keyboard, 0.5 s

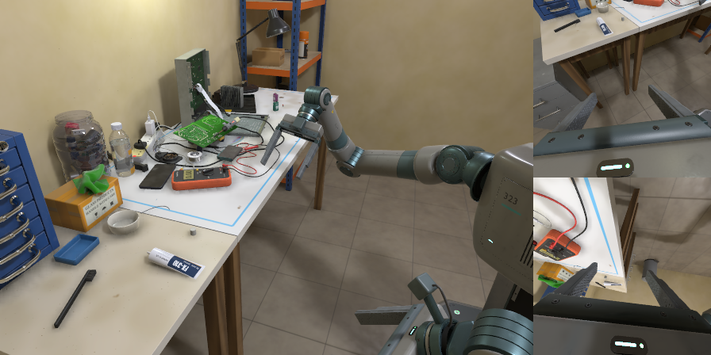R 50 509 1001, -45 68 -58, 85 12 -51, 114. L 133 535 408, -53 65 54, 68 -5 73, 121. Camera 586, 0 48 88, 100 -1 0

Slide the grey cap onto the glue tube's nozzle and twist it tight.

R> a42 r8 s44 i6 q2 l1 x64 L> a47 r9 w38 i1 q3 j2 x55
